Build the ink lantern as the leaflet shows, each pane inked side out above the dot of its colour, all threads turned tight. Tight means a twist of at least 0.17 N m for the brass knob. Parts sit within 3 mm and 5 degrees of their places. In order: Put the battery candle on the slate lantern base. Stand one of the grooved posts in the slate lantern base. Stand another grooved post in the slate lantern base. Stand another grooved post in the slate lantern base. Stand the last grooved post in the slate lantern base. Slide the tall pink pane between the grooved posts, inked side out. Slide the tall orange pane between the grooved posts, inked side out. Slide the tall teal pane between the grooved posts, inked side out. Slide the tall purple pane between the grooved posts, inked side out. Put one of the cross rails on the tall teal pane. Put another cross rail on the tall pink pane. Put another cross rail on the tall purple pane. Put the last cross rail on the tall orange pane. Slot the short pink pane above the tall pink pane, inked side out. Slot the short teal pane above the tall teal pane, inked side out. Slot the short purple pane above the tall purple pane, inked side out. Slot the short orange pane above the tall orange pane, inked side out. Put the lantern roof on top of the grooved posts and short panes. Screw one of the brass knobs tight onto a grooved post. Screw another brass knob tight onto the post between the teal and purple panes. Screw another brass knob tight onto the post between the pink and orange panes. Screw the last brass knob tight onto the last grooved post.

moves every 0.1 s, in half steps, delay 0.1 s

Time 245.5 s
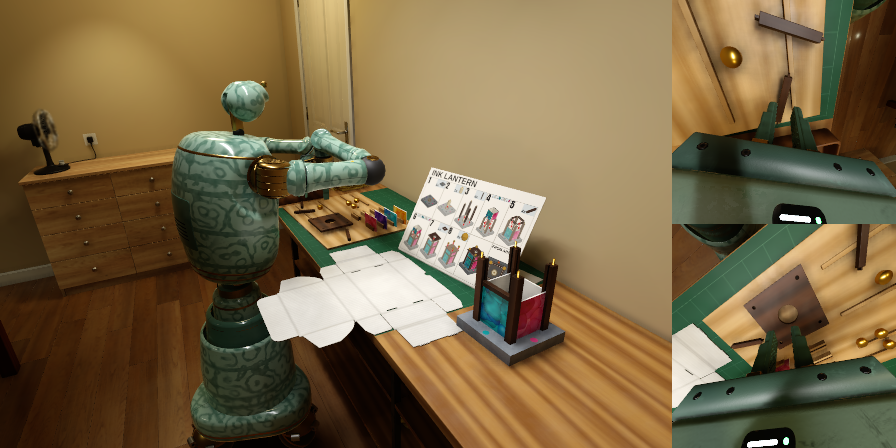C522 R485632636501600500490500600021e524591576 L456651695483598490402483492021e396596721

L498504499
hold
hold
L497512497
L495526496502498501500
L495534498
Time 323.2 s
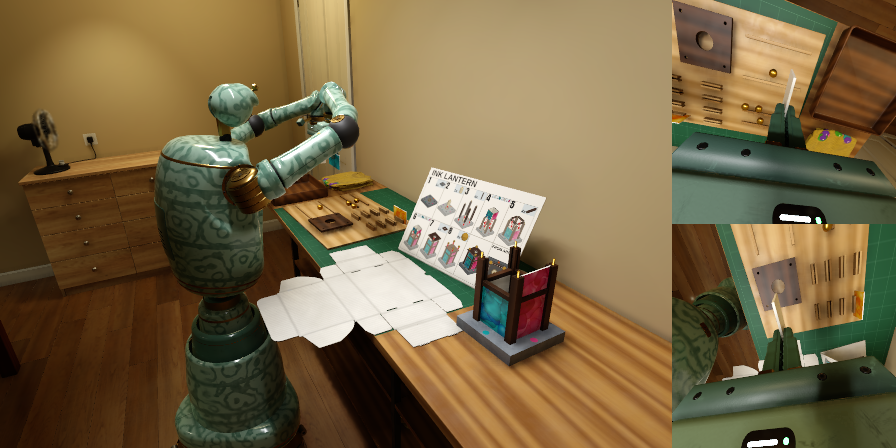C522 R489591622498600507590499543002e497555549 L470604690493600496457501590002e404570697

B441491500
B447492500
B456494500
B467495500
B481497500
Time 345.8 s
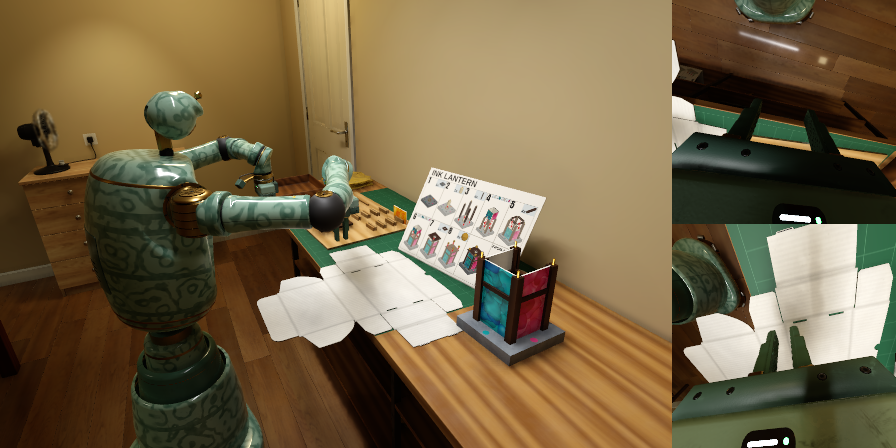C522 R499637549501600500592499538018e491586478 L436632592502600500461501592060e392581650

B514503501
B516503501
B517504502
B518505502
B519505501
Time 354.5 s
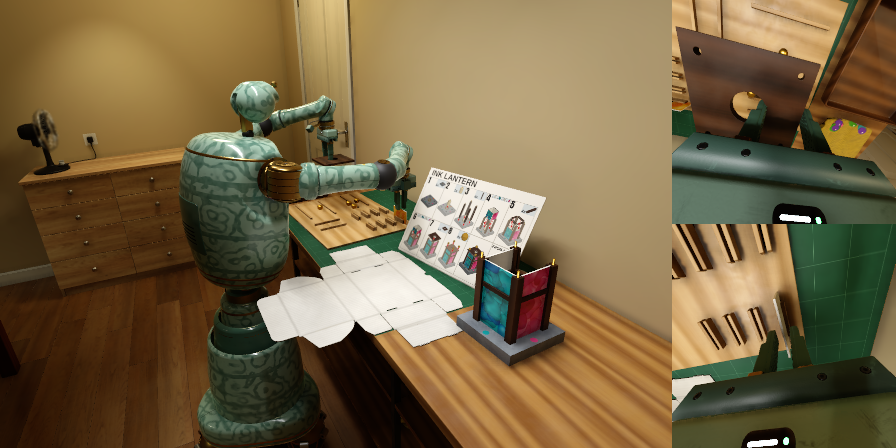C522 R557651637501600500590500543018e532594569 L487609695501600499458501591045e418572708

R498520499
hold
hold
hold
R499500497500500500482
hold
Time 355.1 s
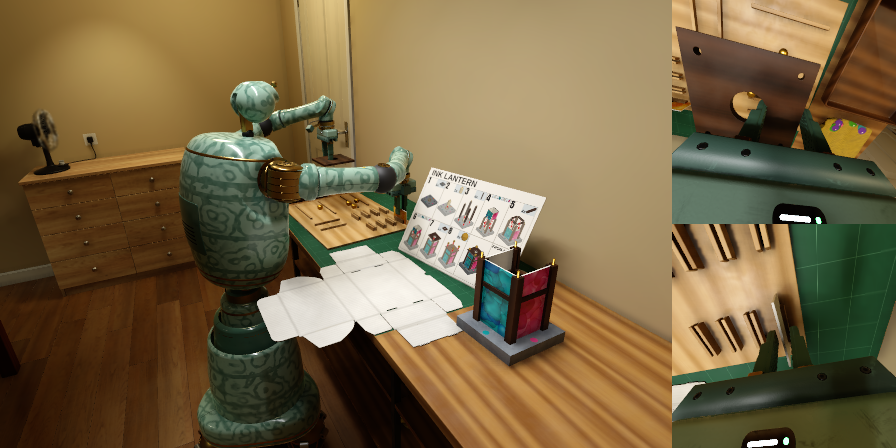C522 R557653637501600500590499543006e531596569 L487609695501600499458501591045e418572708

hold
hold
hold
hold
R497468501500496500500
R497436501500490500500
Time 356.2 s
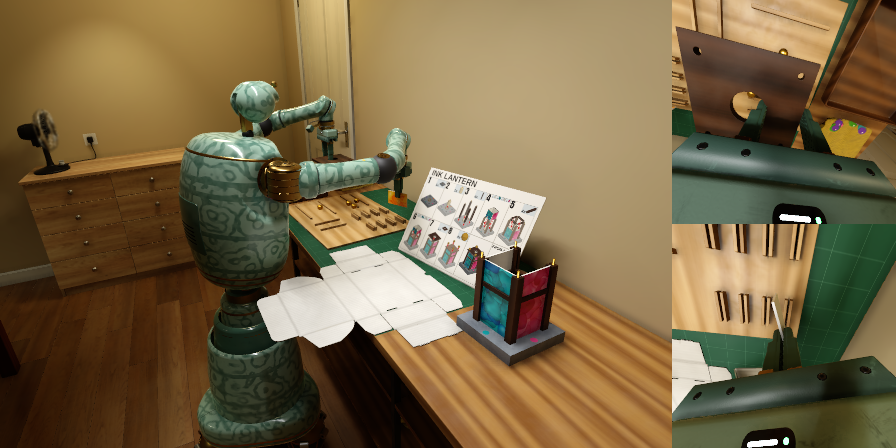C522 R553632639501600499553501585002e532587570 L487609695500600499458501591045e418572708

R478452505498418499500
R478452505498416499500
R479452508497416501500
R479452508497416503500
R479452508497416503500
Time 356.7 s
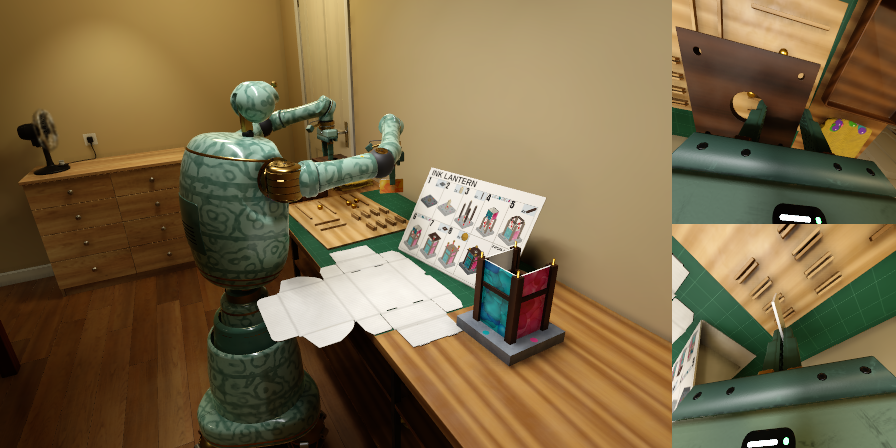C522 R548621640502600497485503599002e530584574 L487609695501600499458501591045e418572708

R478452505497416501500
R478452505497416501500e492474512
R479452508497418503500e489462510
R479452508497418503500e488458512
R479450508498416504500e487458510
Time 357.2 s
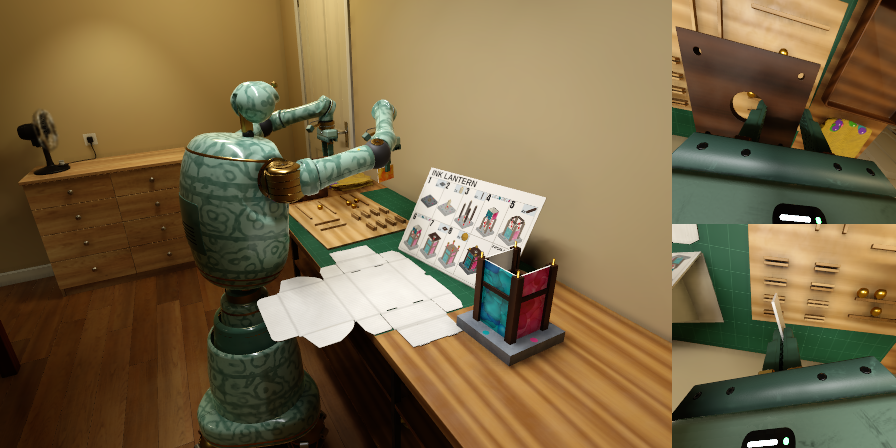C522 R542607643503600495416505553002e527576577 L487609695500600499458501591045e418572708

R478452505498416505500e486456511
R480452506496416505500e483456510
R480454506497416503500e483458514
R480454506498420504500e483460510
R481456504498428505500e481468513
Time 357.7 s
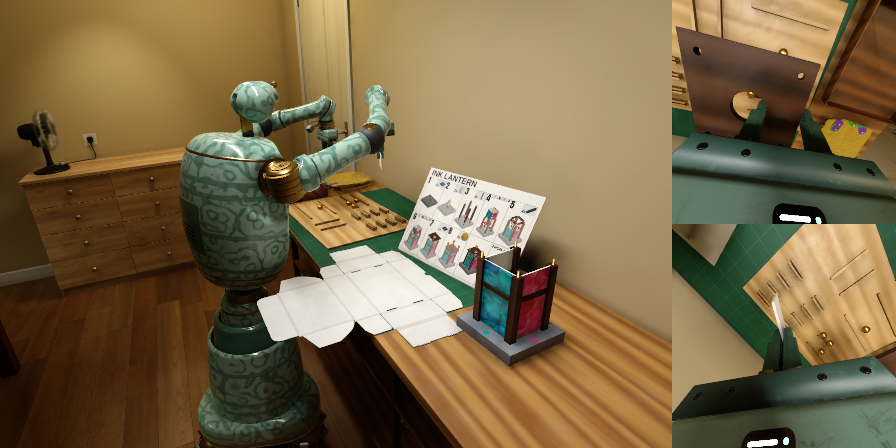C522 R537596645503600494401502487002e523564580 L487609695500600499458501591045e418571708

R485466504498444504500e484478511
R489480504497464501500e489490506 L500500500
R495490502500482500500
R498496499500494500500
hold
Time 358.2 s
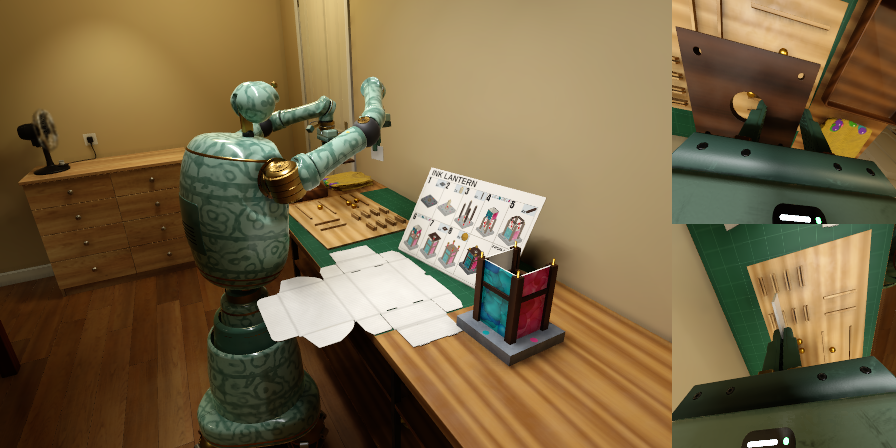C522 R535591646503600494409501458002e521562582 L487609695501600499458501591045e418572708

R498498499
R498498499500500500500
B493500500
B481499500
B467498500
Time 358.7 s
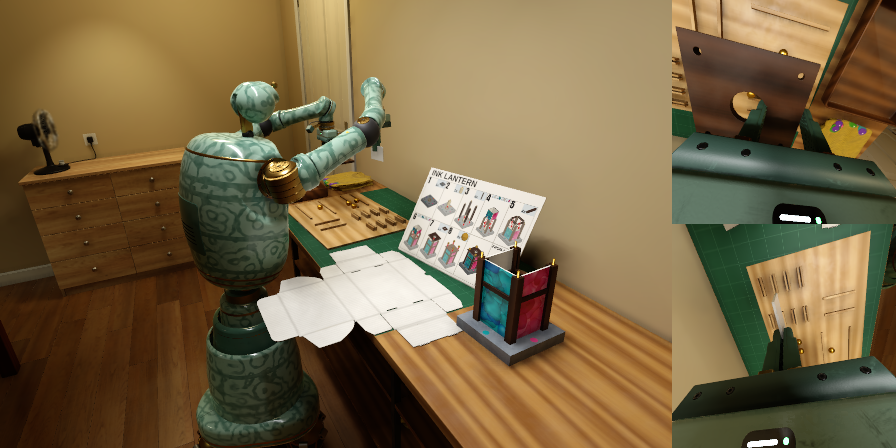C522 R531591643503600493409500458002e518562580 L484610692500600499458501591045e415572706

B455497501
B446497501
B440497501
B438496501
B439496501
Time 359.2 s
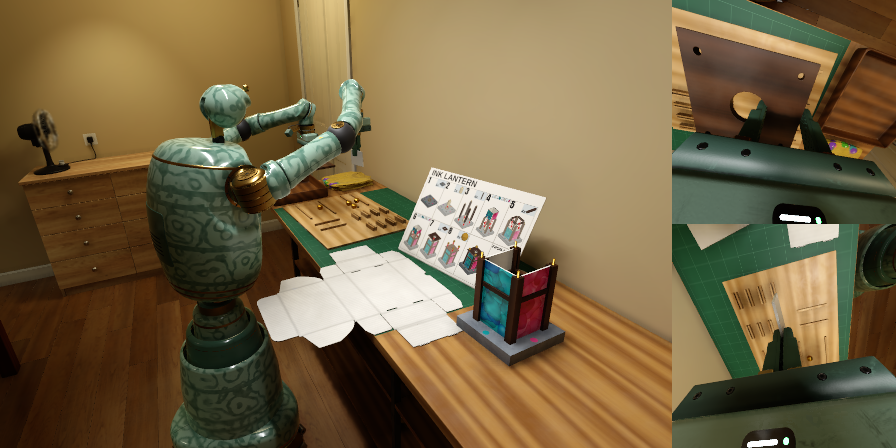C522 R507591624503600494409500458002e495561562 L459609673501600499457501590045e393572688

B443497500
B450498500
B462498501
B475498501
B487499500
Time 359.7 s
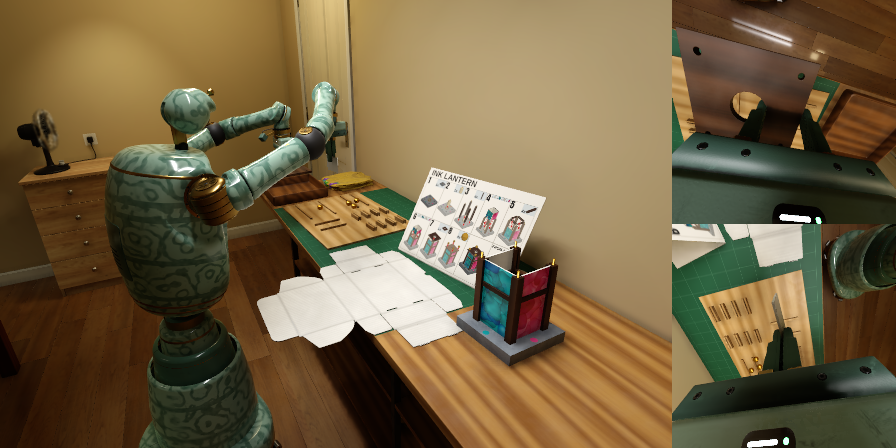C522 R491590610504600494410501457002e477562548 L443609659501600499457501590045e374572673

B496498500
B498493500
B497487500
B495481500
B494476500
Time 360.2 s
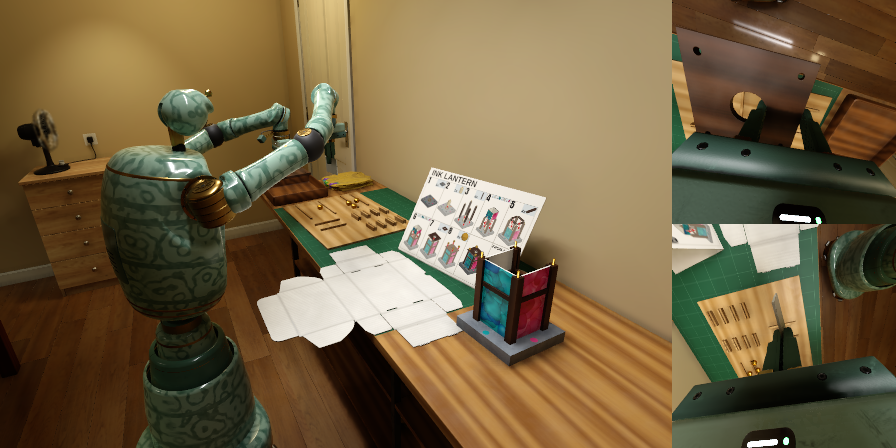C522 R492591606503600494410500457002e478561542 L445609655501600499457501590045e375572667

B492471500
B490465500
B489461500
B488456500
B487452500
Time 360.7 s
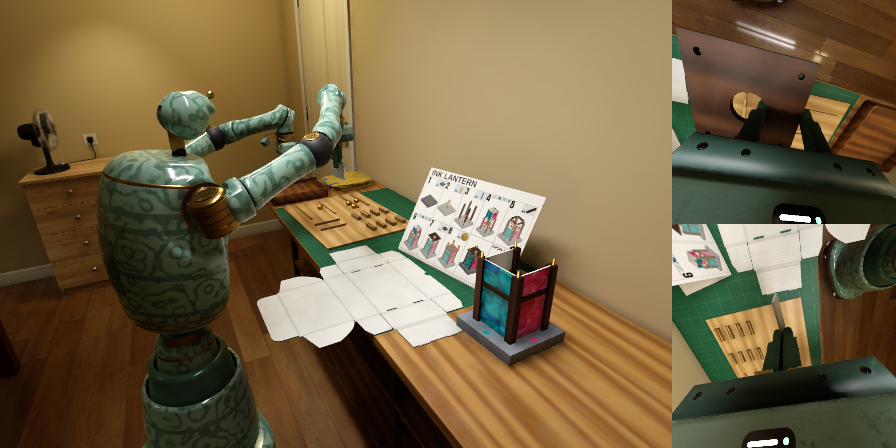C522 R499591587503600494409500457002e485561523 L452609636501600499457501590045e382572649

B486449501
B484446501
B484443500
B484442500
B483441500
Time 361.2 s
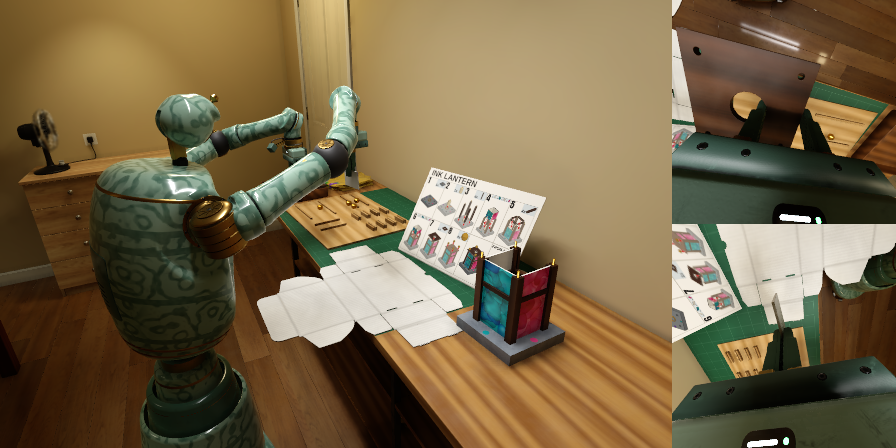C522 R510591559503600494410501457002e496561495 L462609608501600499457501590045e393572620

B482440500
B483439501
B483439501
B483440500
B483442500
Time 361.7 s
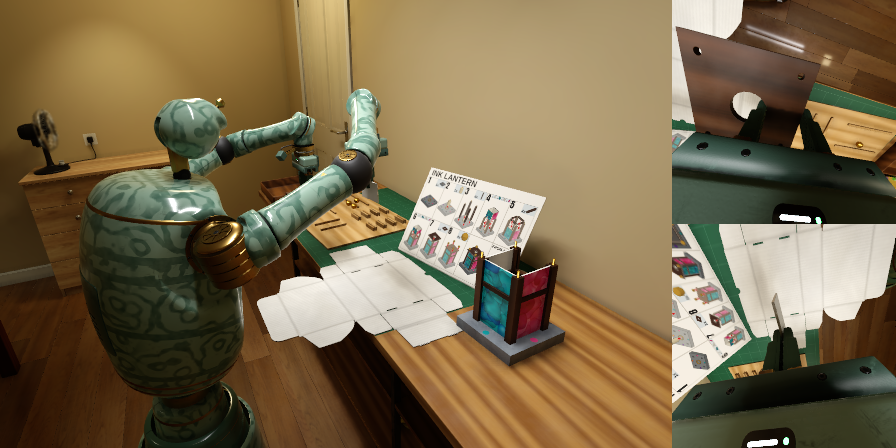C522 R522591527503600494410500457002e507562464 L474609576500600499457501590045e404572589

B484445500
B485447500
B486449500
B487453500
B488458500
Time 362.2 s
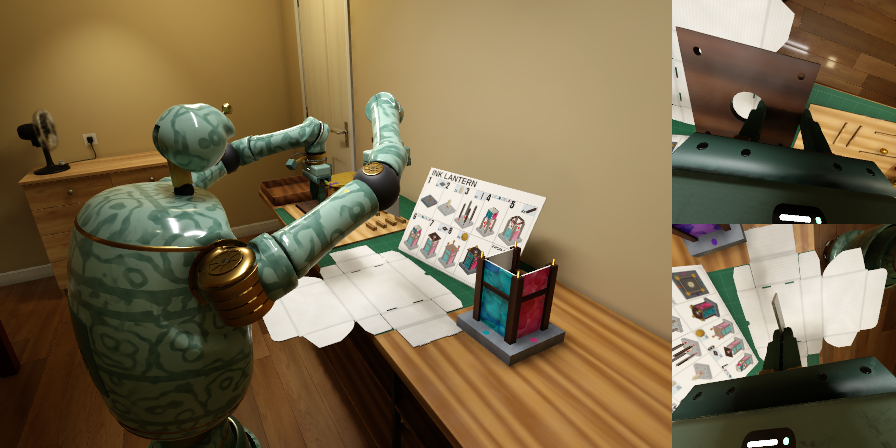C522 R532591500503600494410500457002e518562437 L484609549500600499457501590045e414572562

B489462501
B490466501
B492471500
B493477500
B495482500
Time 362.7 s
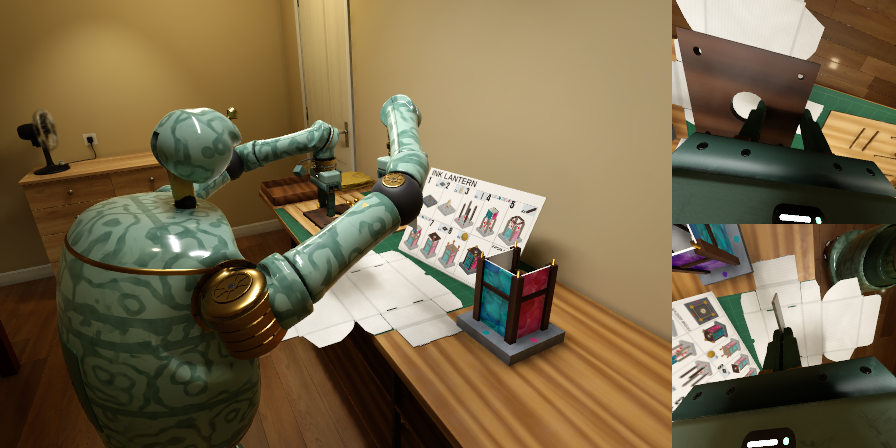C522 R538591484503600494410500457002e524561420 L490609532500600499457501590045e420572545

B497488500
B498494500
B500497500
B502496500
B505493500
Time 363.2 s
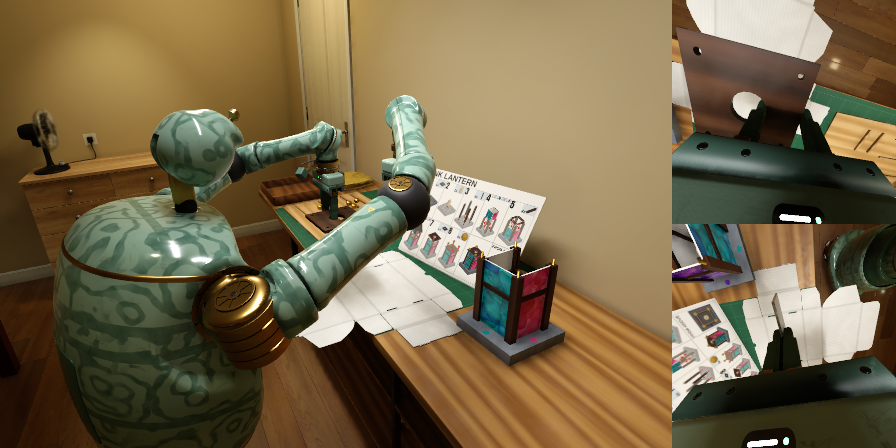C522 R539591481504600494410500457002e526561417 L491609529501600499457501590045e422572542

B508490500
B510486500
B512482500
B514479500
B516477500
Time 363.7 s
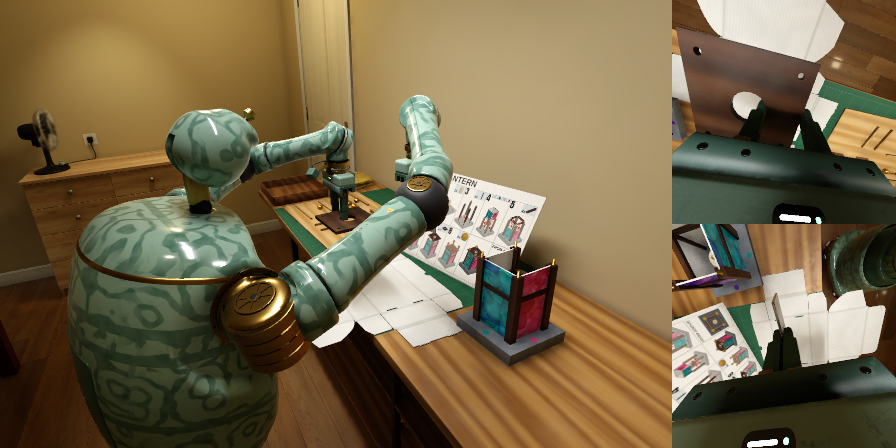C522 R549591477503600494410500457002e535561414 L501609526501600499457501590045e431572538

B518474500
B519472500
B520470500
B521469500
B521469500
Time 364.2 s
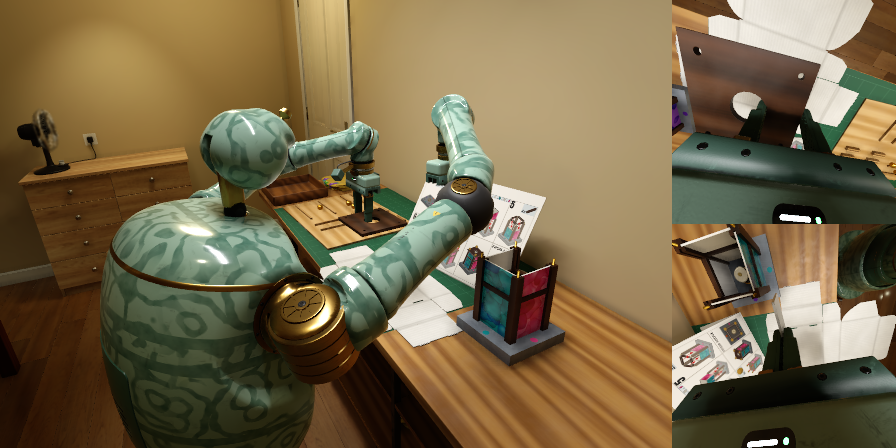C522 R568591470503600494410500457002e552561408 L520609519501600499457501590045e448572532

B521468500
B521468500
B521469500
B520471500
B519472500
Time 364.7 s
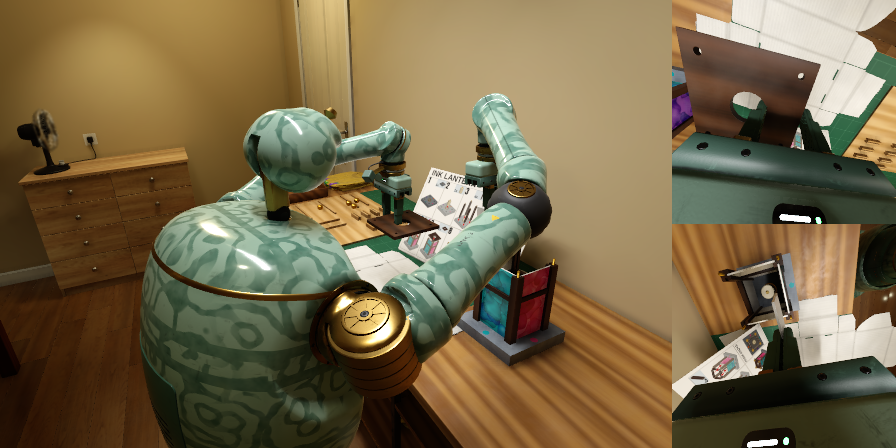C522 R586591464503600494410500457002e571561401 L538609512500600499457501590045e467572526

B518474500
B516476500
B514479500
B512482500
B510485500
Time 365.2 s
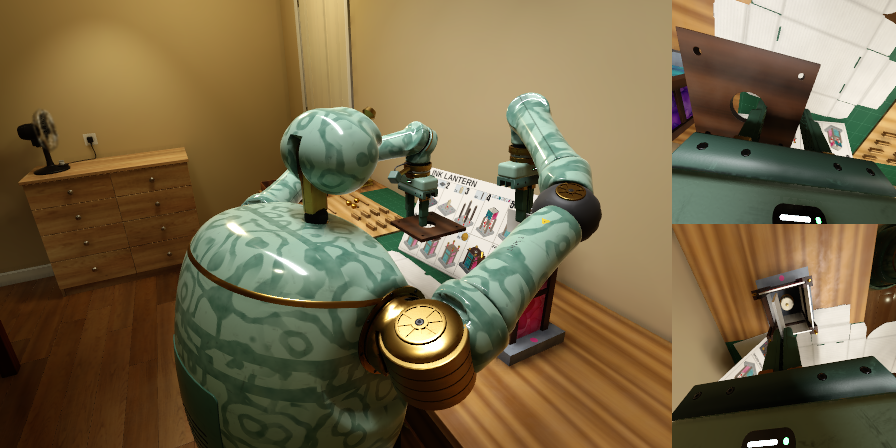C522 R598591459503600494410500457002e584561396 L550609508500600499457501590045e481572521

B508489500
B505493500
hold
hold
R506522516
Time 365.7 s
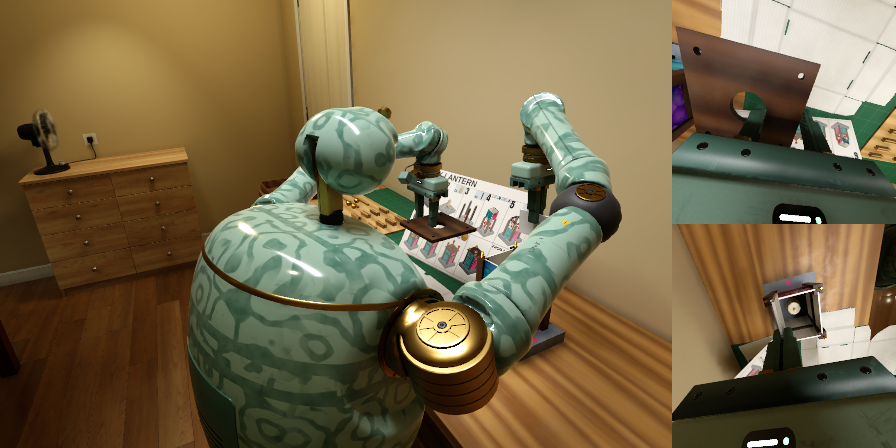C522 R602591458503600494410500457002e588561395 L554609507501600499457501590045e485572519

R516546533
R519556537498498499500
R514548528
R507532514
R502516505
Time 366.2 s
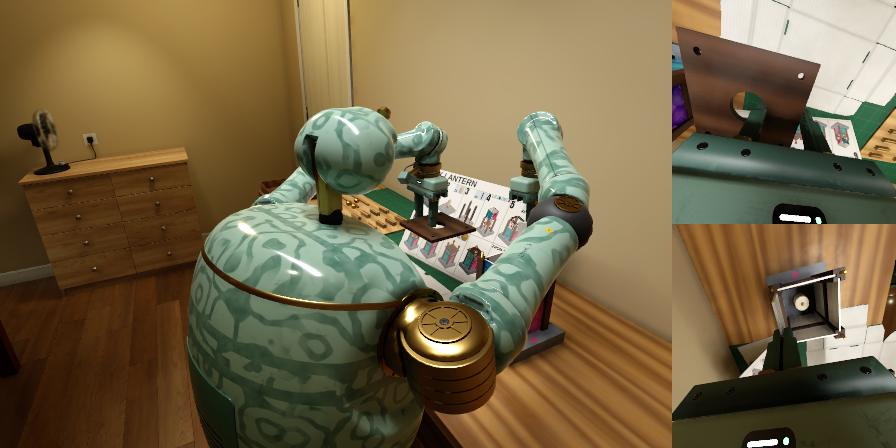C522 R606603465504600493410500456002e584570403 L554609507501600499457501590045e485572519

R500506500
hold
hold
hold
R498502499
R499506497
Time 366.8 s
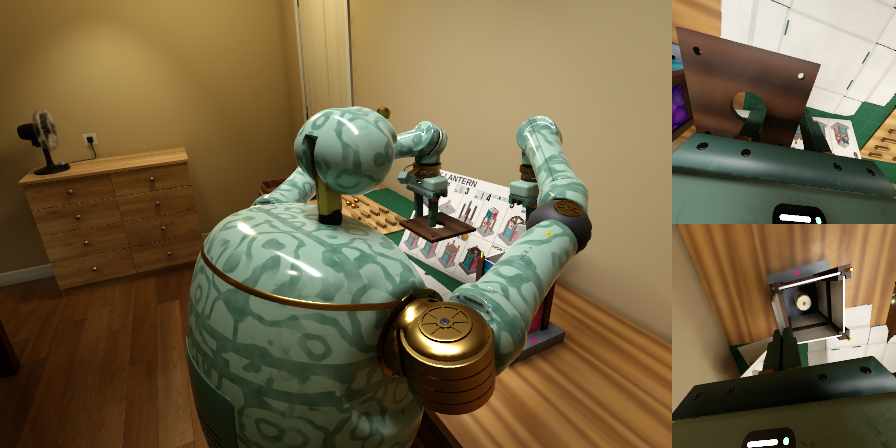C522 R606603465504600493410500456002e584571403 L554609507501600499457501590045e485572519

R501510498
R501510498
R498508499
R497506501
R497506501
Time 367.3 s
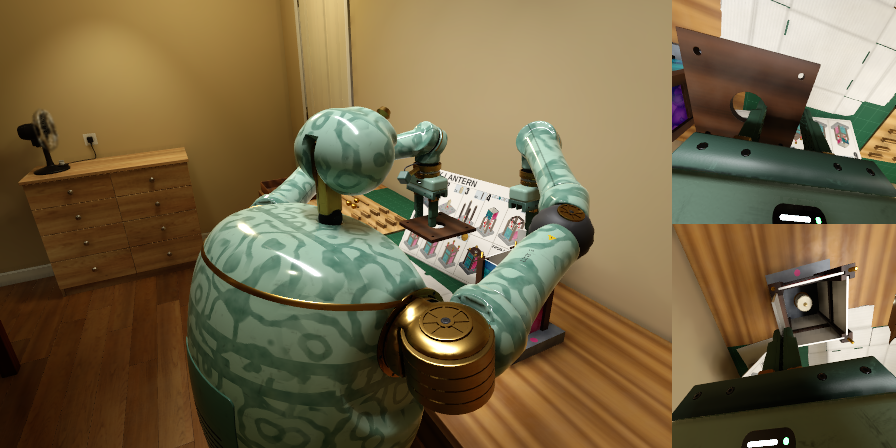C522 R606606466504600493410500456002e585573402 L554609507501600499457501590045e485572519

R497506501
R498506499
hold
hold
hold
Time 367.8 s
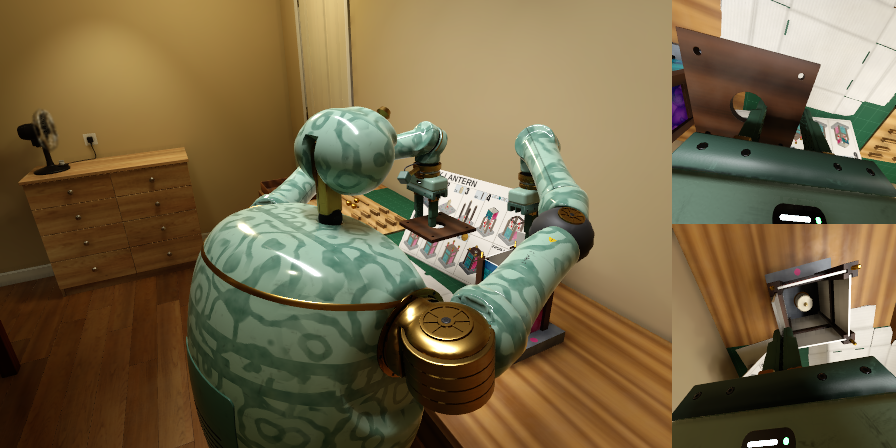C522 R606608466504600493410500456002e586574402 L554609507501600499457501590045e485572519

R501502498507500503500
R502506495511502505500
R503522493510502507500
R501538494506500505500
R499546497
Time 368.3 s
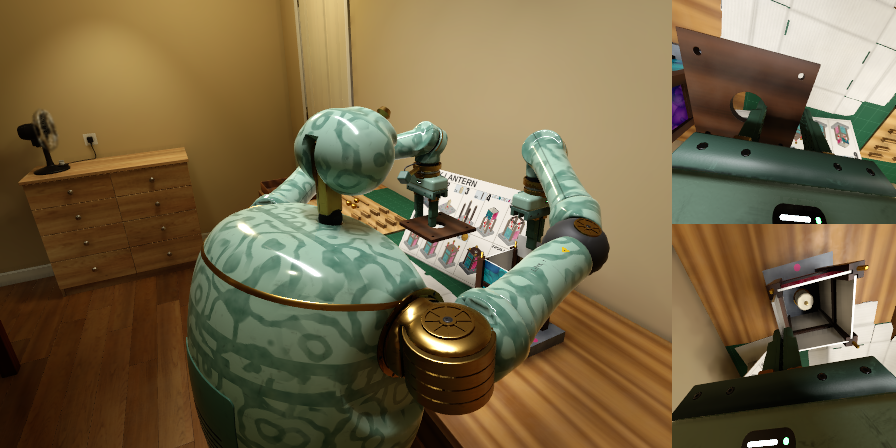C522 R606612465500600500410500457002e590579397 L554609507501600499457501590045e485572519

R498544499502500501500
R498532499
R499516497
hold
R498500499
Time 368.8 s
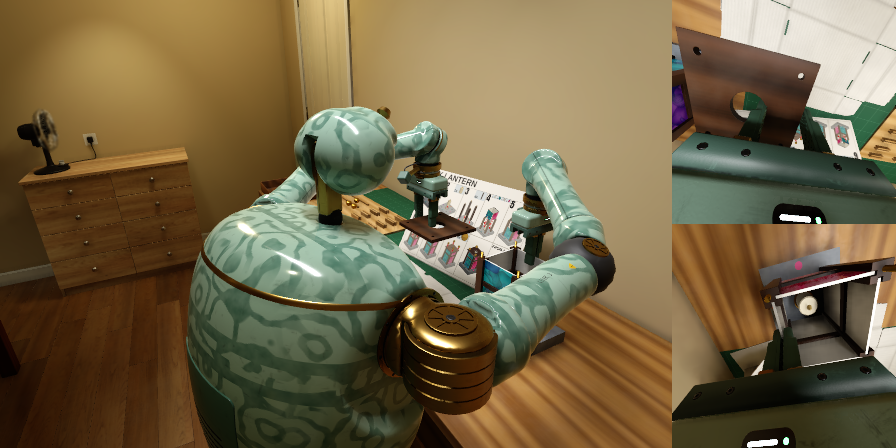C522 R606619465500600500410500457002e592584396 L554609507501600499457501590045e485572519

hold
hold
R500500500500500500513
hold
hold
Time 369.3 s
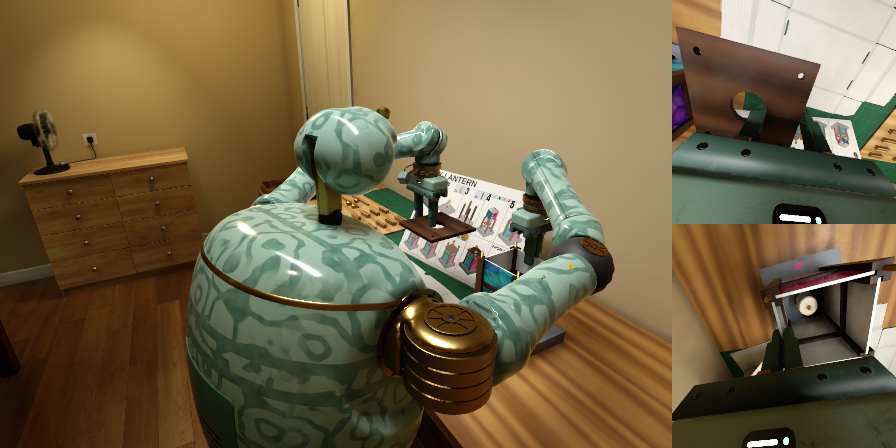C522 R606620465500600500410500457015e591584397 L554609507501600499457501590045e485572519

hold
R499492497500500500524
R498466499
R499436497 L502498495
R498424486501506498500 L520496470
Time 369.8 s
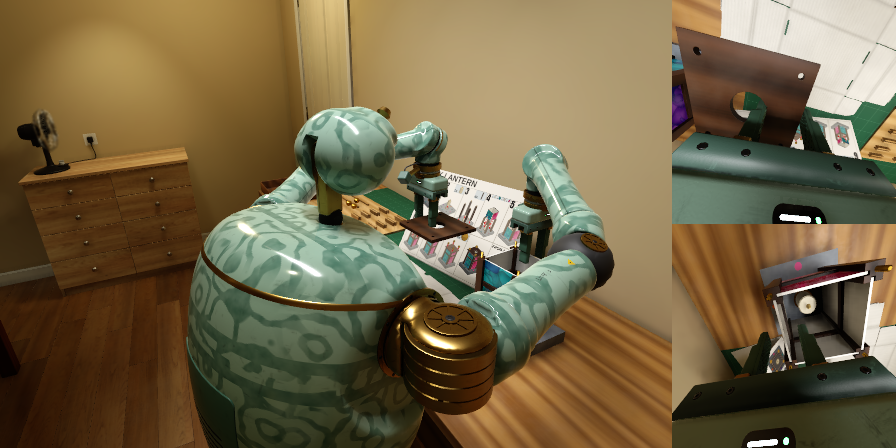C522 R606611464500600500410500457039e591580397 L555609506501600499457501590045e485572519

R498434471500516500500 L544494441
R499466443500530500500 L560492419
R497498418500542500500 L566490411
R495524397499550502500 L567490409
R493538387499556502500 L566492411
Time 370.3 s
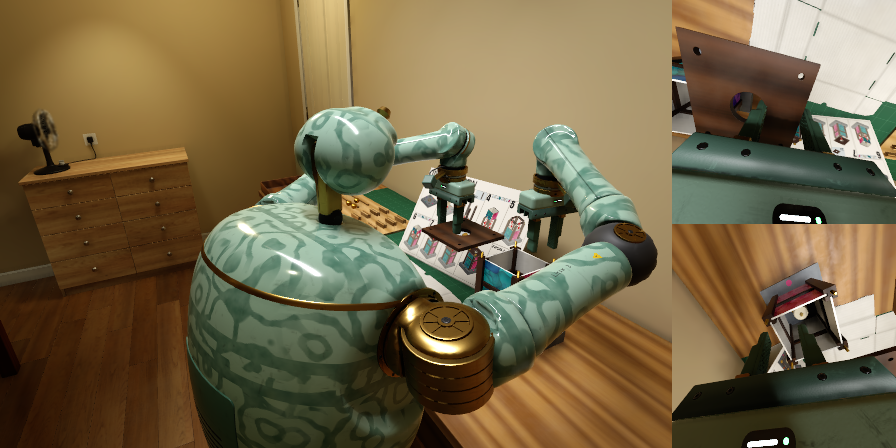C522 R606607448501600501401501485039e600574379 L569607487500600499457501590045e502568509

R493544387499558502500 L564494415
R491544387497560501500 L561494418
R492544385497560503500 L551500431
R494544386499558502500 L536506448
R492544389499558502500 L521508472
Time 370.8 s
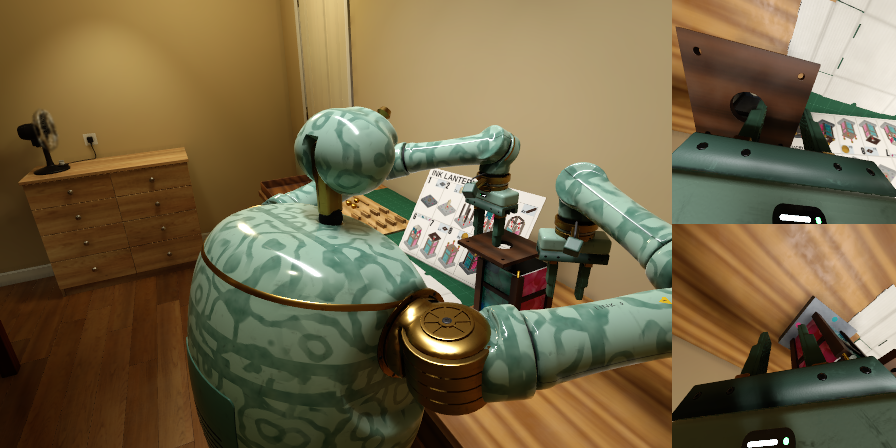C522 R604620416501600501410501543039e606578347 L584608467500600499457501590045e517567493

R492544394497556501500 L509508489
R493544412497546501500
R494544434499534502500
R497536462499518502500
R498526484497508501500
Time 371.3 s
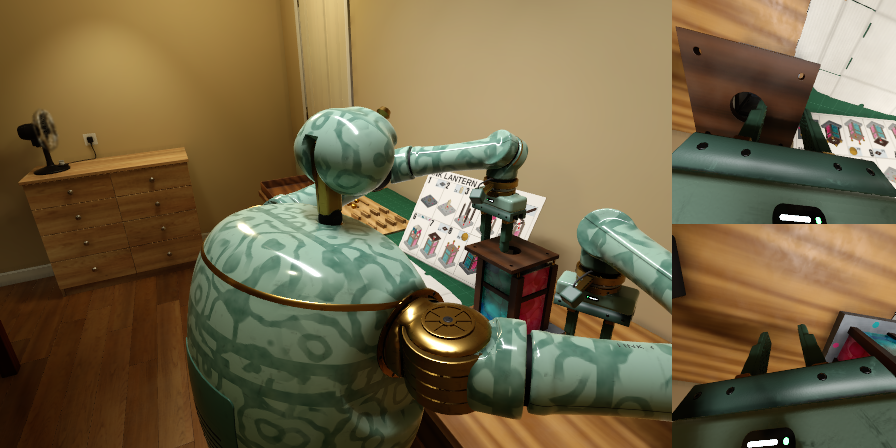C522 R603630398501600501427500569039e603583326 L585609466500600499457501590045e519568492

R497514497
hold
hold
hold
L500500500
L504500502
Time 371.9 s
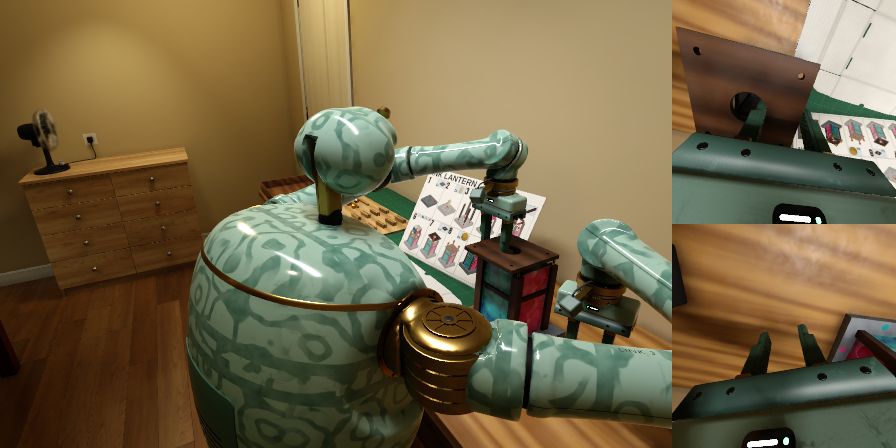C522 R603631398500600500428501569039e603583326 L585609466500600499457501590045e519568492

L508502501
L510500502
L509500504501500498500
L507500503
L507502503
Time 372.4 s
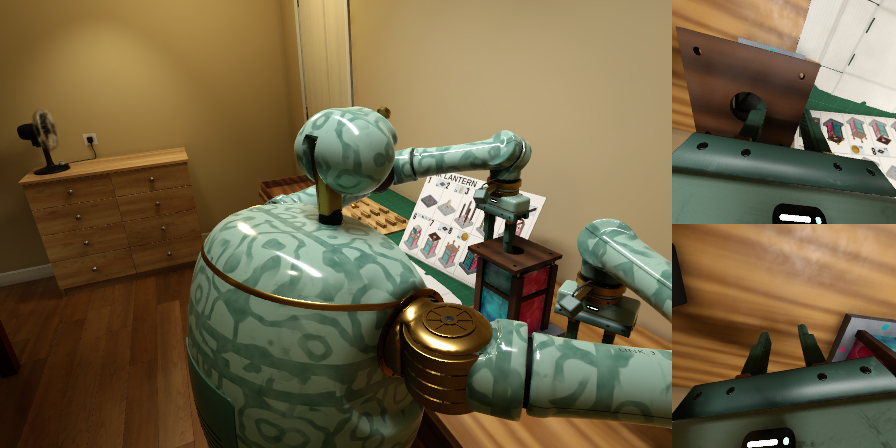C522 R603631398500600500428501569039e603583326 L588610467501600499457501590045e520569491

L507502503
L507500503
L507500503
L507502503
L505504502
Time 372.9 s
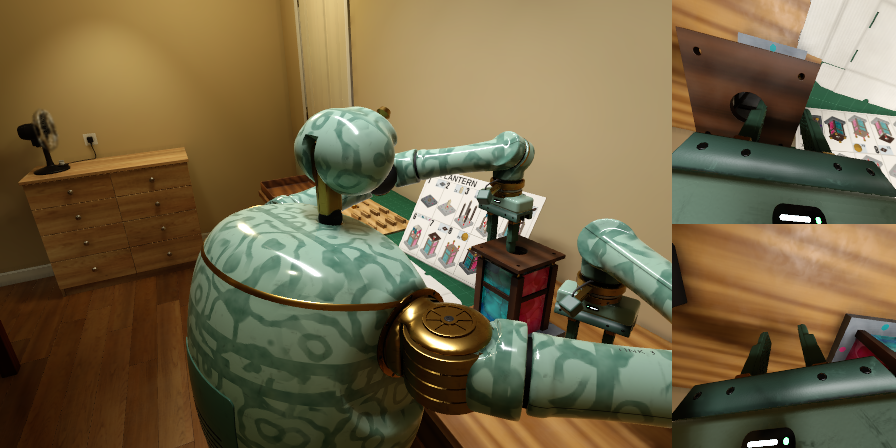C522 R603631398500600500428501569039e603583326 L590610468501600499457501590045e521570489

L504504502
L502506501
L498508499
L498508499
L498508499
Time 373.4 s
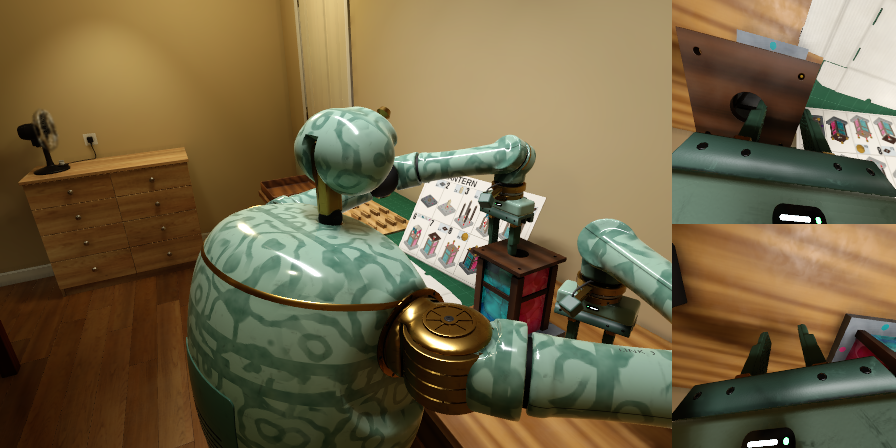C522 R603631398500600500428500569039e603583326 L591613469501600499457501590045e522571489

L498508499
L498508499
L498508499
L499506497
hold
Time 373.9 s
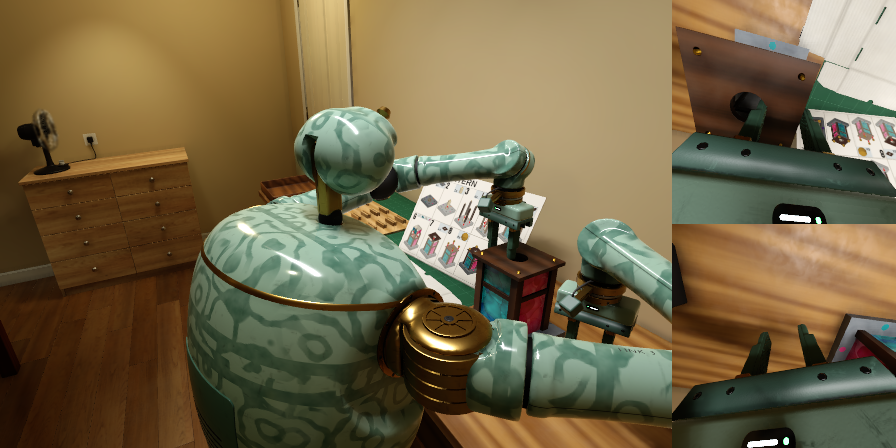C522 R603631398500600500428500569039e603583326 L590615468501600499457501590045e522573489

L500500500
hold
hold
L498500499500500500513
hold
hold
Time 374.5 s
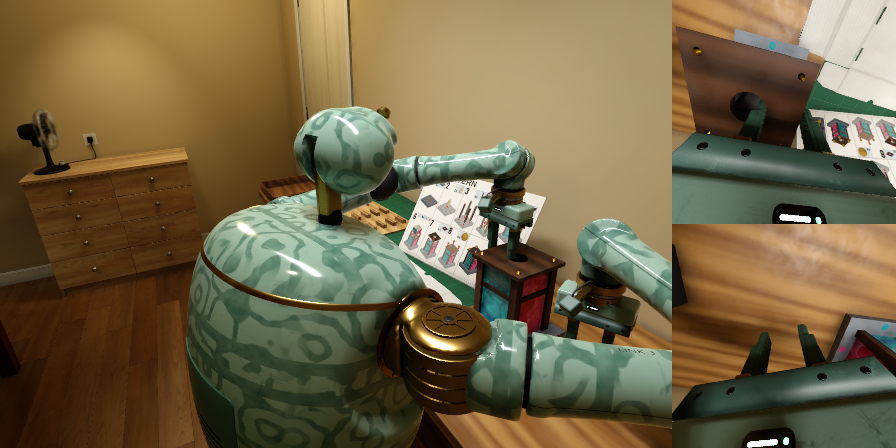C522 R603631398500600500428500569039e603583326 L590615468501600499457501590058e522573489

L500500500
L500496500
L500468500
L498434499
L497422501500490500500
L498428505502478501481
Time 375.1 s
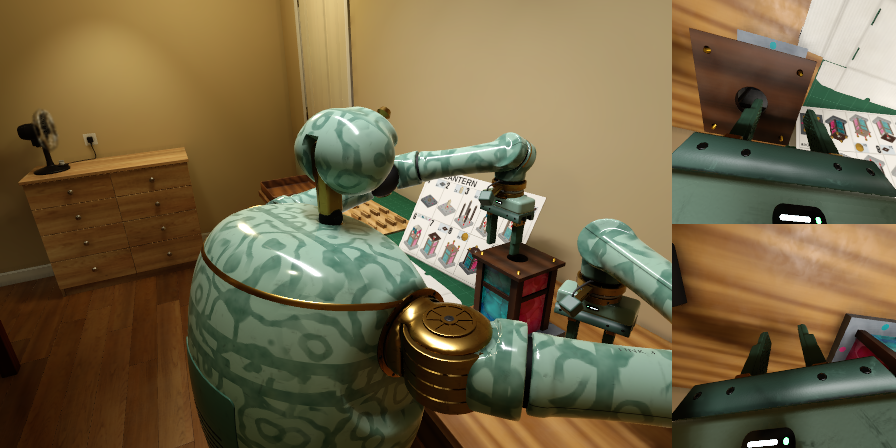C522 R603631398500600500428501569039e603583326 L590606468501600499456501590058e522566487

L496460514502458501500
L493492521500438500500
L490516526500424500500
L490526528502418501500
L490530526502418501500e483492519
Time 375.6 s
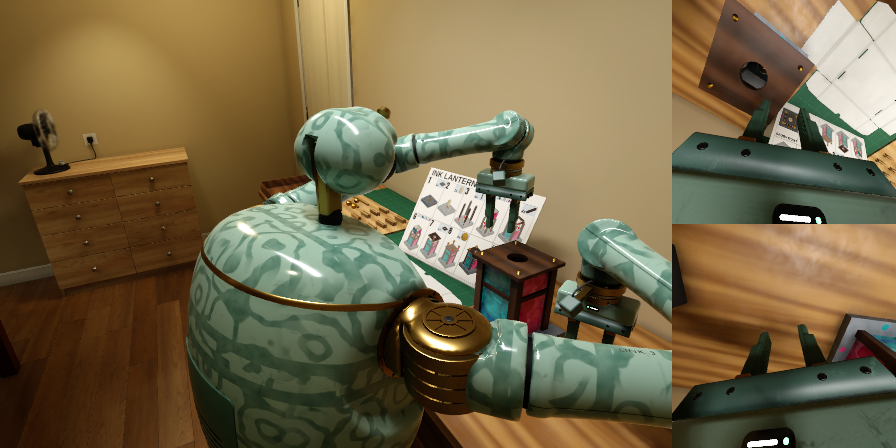C522 R603631398500600500428500569039e603583326 L589602473501600500417501556039e519561488

L490530526500416500500e483490519
L490530526500416500500
L490530528500416500500
L490530526502418501500
L490530526502416501500
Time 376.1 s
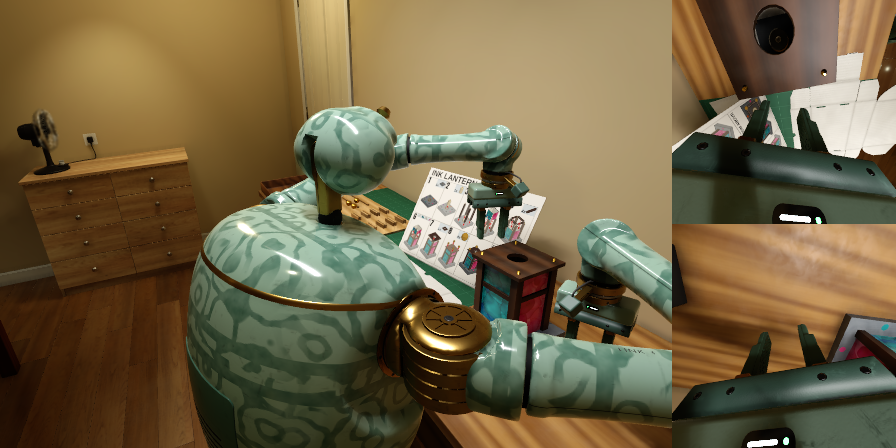C522 R603631398500600500428500569039e603583326 L587610481500600500402500482039e515560493

L490530526500418500500
L490530528500416500500
L490530528502416501500
L490530526502416501500e492510514
L491530525500418500500e492518518
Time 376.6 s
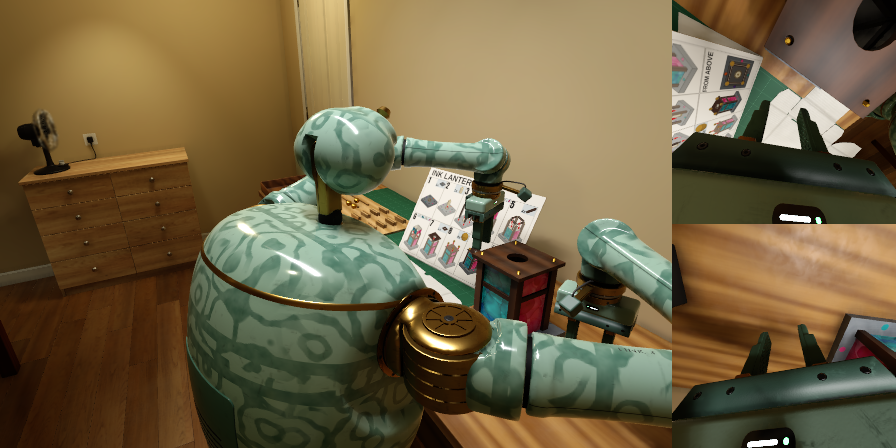C522 R603631398500600500428500569039e603583326 L585619488500600500443500418039e513561496

L492530527500416500500e489512515
L490530528502416501500e493518516
L490528526502418501500e492514514
L491530525502420501500e491512511
L492528523501424498500e494512513
